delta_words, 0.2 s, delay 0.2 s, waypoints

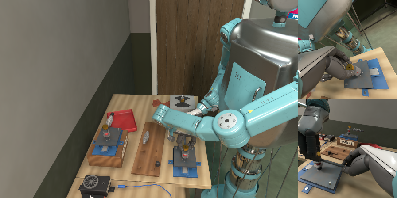R 155 739 841, -20 81 -55, -97 -12 19, 3, tips 16 38 124, 23 56 125, 6 55 126. L 139 718 731, 0 100 0, -94 0 -35, 19, tips 15 -30 124, 24 -64 125, 6 -65 125. Base. Camera 825, -2 53 85, 100 3 0

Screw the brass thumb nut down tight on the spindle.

R right 0 tipnear 1 close 2t502509497i500495498m500495498 L right 1 tipaway 0 close 15t500499500i500501500m500501500 B501500500
